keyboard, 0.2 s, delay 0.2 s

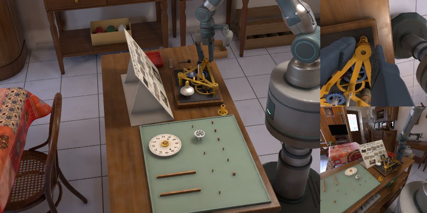R 192 1141 1844, 10 99 -3, 93 -11 -35, 31. Base. Camera 1242, -3 61 79, 100 5 0

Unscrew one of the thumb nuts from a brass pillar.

> a6 r1 s3 e24
